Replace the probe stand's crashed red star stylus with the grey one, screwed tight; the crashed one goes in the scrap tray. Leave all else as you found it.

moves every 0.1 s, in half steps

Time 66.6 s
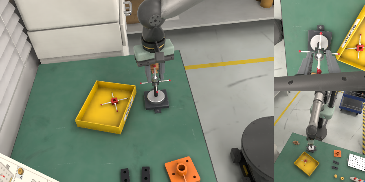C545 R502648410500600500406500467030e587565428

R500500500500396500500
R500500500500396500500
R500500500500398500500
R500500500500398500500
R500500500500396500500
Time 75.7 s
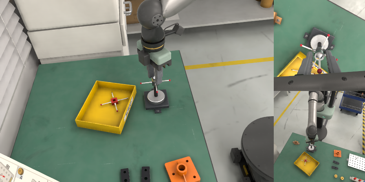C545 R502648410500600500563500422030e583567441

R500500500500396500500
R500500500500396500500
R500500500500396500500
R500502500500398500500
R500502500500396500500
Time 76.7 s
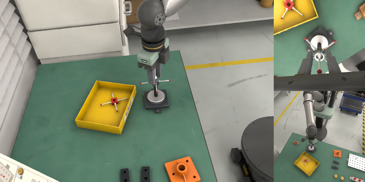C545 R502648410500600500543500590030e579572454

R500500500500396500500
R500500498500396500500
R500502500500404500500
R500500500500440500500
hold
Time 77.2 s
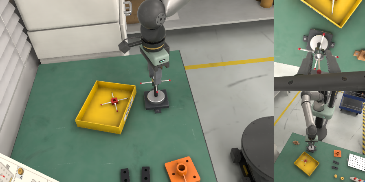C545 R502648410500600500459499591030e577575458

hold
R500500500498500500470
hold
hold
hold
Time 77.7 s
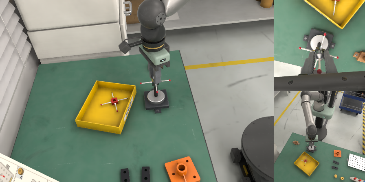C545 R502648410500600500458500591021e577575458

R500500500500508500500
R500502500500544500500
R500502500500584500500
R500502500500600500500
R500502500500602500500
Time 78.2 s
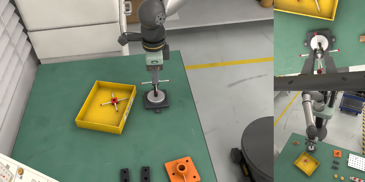C545 R502648410500600500511500599021e579572455

R500502500500602500500e505492485
R500502500500602500500
R500502500500602500500
R500502500500602500500
R500502500500602500500
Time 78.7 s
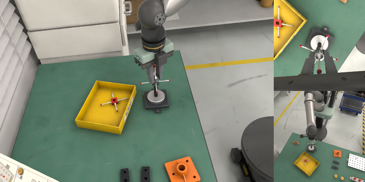C545 R502648410500600500584500554021e581569450

R500502500500602500500
R500502500500602500500
R500502500500602500500
R498502500500602500500
R498502500500602500500
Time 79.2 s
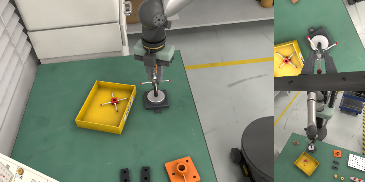C545 R502648410500600500591500459021e583567444

R498502500500602500500
R498502500500602500500
R498502500500602500500
R498502500500602500500
R498502500500604500500
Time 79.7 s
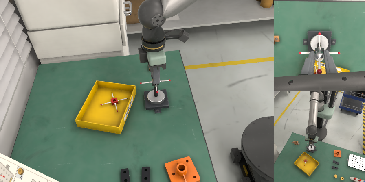C545 R502648410500600500516500401021e585566437

R498500500500602500500
R498502500500602500500e503500484
R498502500500602500500
R498502500500602500500
R498500500500602500500
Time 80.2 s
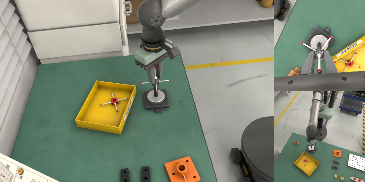C545 R502648410500600500419500441021e586565431

R498502500500602500500
R500502500500602500500
R500502500500602500500
R500500500500602500500
R500502500500602500500
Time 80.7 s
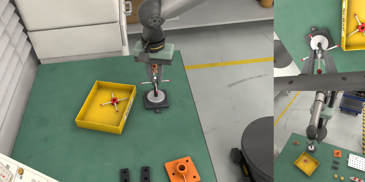C545 R502648410500600500406500535021e588566425

R500502500500602500500
R500502500500604500500
R500500500500596500500
R500500500500558500500
R500500500500522500500
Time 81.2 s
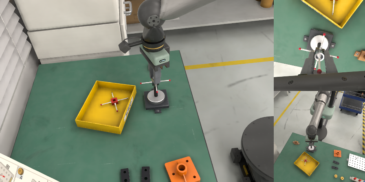C545 R502648410500600500461500592021e589567419

hold
hold
R500500500500502500523
hold
hold
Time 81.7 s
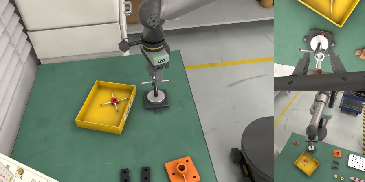C545 R502648410500600500466500594044e589567419

hold
R500498500500500500540
R500486500500500500540
R500468500500500500536
R500448500
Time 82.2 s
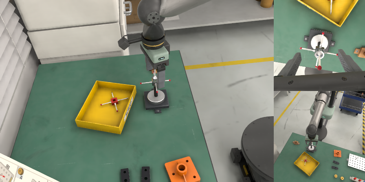C545 R502645410500600500466500594096e590566419

R500430500
R500414500
R500406500
R500408500
R500418500
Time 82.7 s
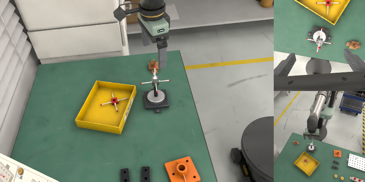C545 R502621410499600500466500594110e592563422

R500436500
R500456500
R500478500
hold
hold
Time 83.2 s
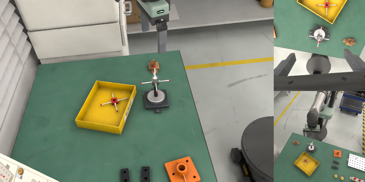C545 R502611410500600500466500594110e591563423

hold
hold
hold
hold
hold
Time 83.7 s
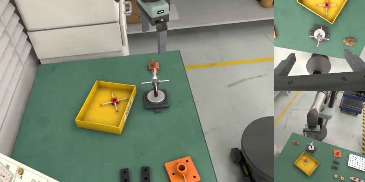C545 R502611410500600500466500594110e591563423

hold
hold
hold
hold
hold
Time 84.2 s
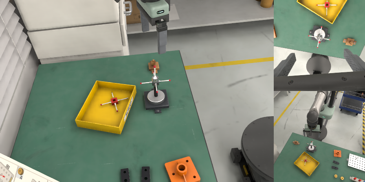C545 R502611410500600500466500594110e591563423

done
